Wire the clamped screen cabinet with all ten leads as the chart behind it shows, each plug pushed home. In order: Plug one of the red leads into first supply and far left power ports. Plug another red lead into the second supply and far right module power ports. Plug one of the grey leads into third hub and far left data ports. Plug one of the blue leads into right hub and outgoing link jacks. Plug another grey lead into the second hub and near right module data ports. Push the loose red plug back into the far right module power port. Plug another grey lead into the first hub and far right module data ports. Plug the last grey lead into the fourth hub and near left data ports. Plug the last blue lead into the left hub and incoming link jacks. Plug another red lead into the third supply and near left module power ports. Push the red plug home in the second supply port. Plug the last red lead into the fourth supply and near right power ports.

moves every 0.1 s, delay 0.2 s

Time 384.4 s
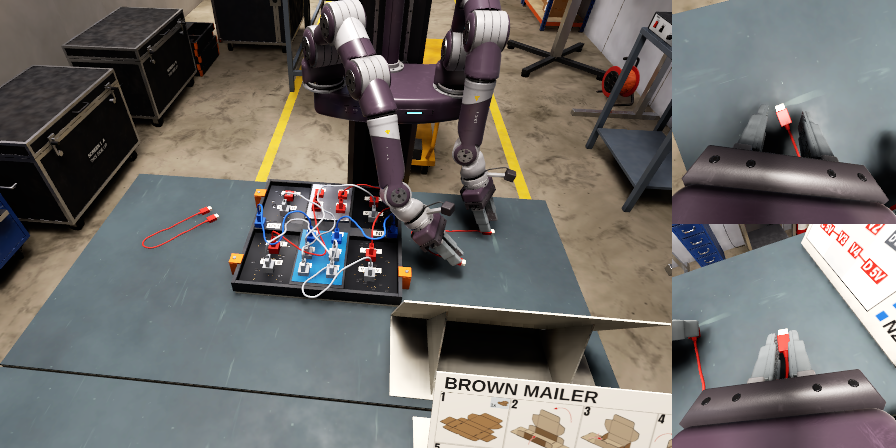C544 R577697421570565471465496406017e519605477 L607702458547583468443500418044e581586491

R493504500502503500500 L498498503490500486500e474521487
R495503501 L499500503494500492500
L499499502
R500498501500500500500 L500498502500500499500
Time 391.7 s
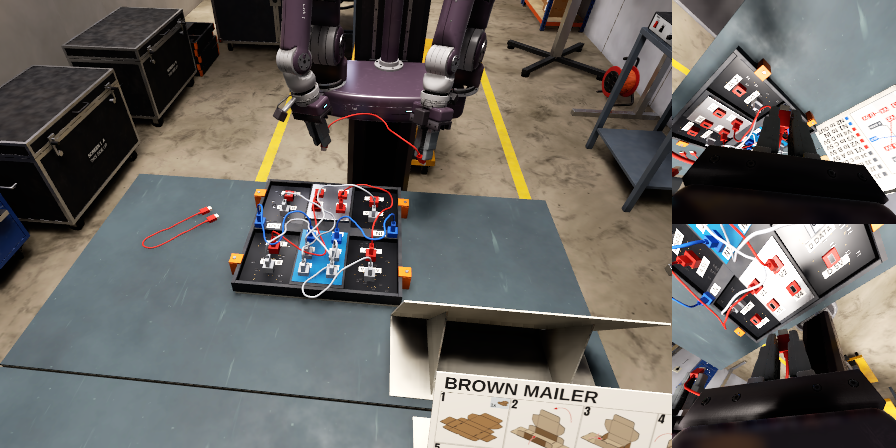C544 R494655487531595506429519568017e484538513 L555655470487595471557483419017e580540519

R506509488509531485500e480516481 L475516500497519509500e487509472
R508520487509529485500e476523469 L478535507501523508500e482522454
R510533489510526487500 L480549514506525508500
R512544491510521489500 L477556516508526511500
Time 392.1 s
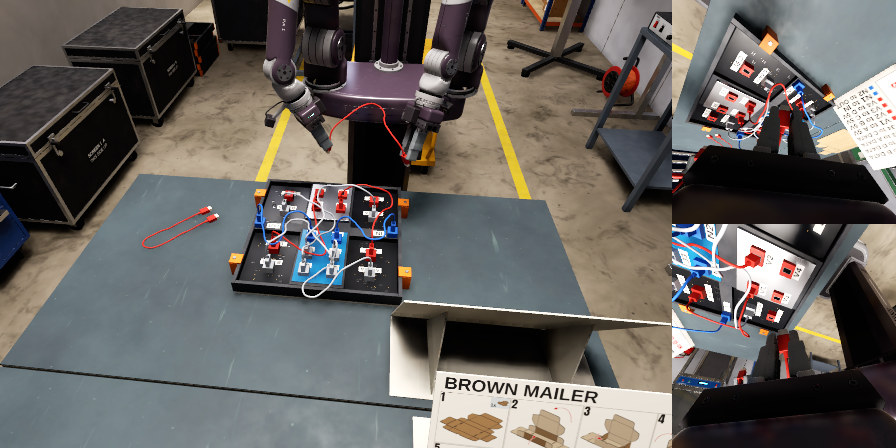C544 R496657484551586501471516594017e476545504 L544658469467589469538482409017e573543506

R514548494509517492500 L474555517508526514500
R513543498506512495500 L477545516506522515500
R510533500503508498500 L482532514505516514500
R507520502502504500500 L490519510503509510500
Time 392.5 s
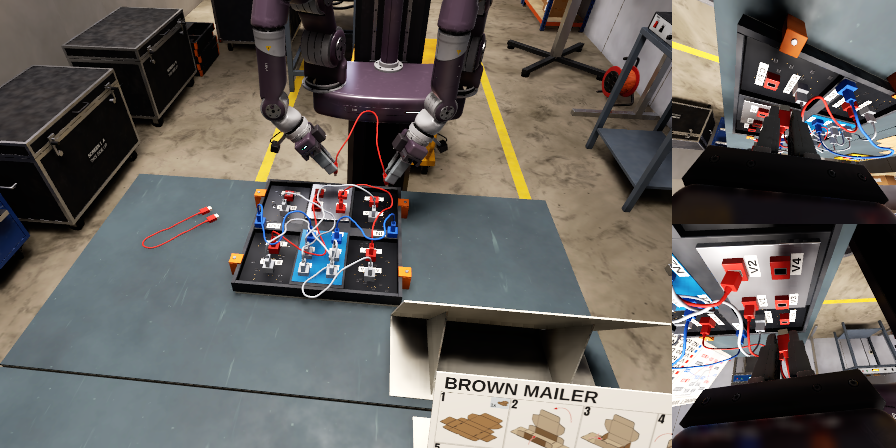C544 R502676480564577497502503600017e468564488 L534681475446584495504497400017e567565480

R504509502501502501500 L496509506501504505500
R502503501 L499503504500502502500
hold
hold
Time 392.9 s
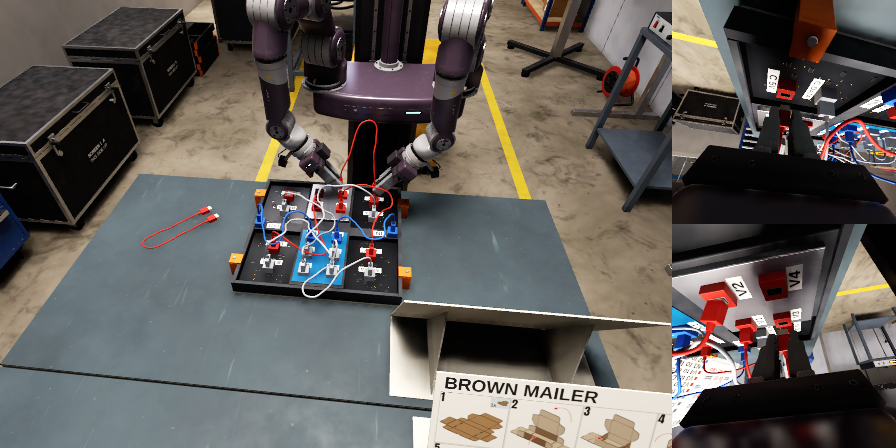C544 R504684480564577495508500600017e468570485 L529688479436577505493500400017e567574474

hold
hold
hold
hold
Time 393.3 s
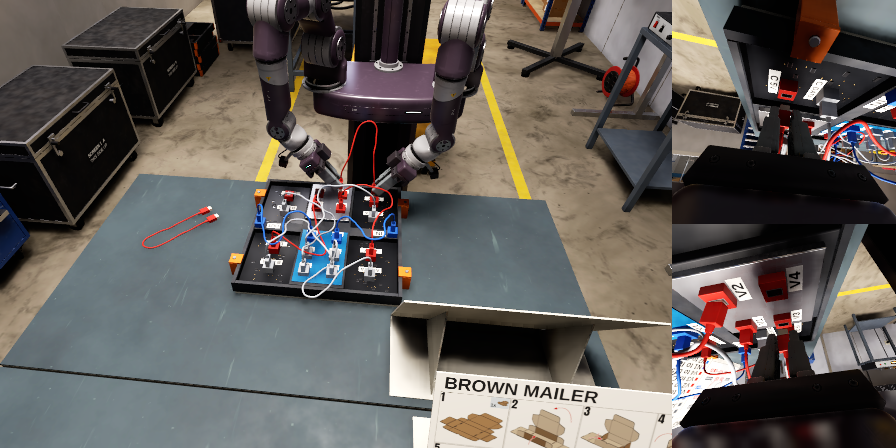C544 R504684480564577495508500600017e468570485 L529688479436577505492500400017e567574474

hold
hold
R501499500
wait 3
R501501501500500499500 L501500500
